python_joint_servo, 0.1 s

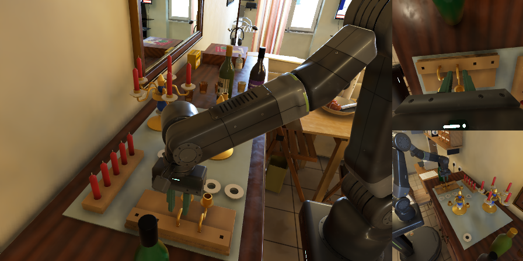R joints -24 30 85 3 63 -66, 524 148 94, 0 5 -100, 100 -1 0, 24. Torso joints 513. Base. Camera 408 521 563, 18 -82 -54, -97 -25 4
arm.servo_j([-0.422, 0.531, 1.482, 0.047, 1.105, -1.155])
arm.gripper.move(0.024)
torso.move(0.513)
base.move(0.000, 0.000, 0.000)

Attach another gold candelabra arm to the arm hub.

arm.servo_j([-0.423, 0.535, 1.484, 0.047, 1.100, -1.155])
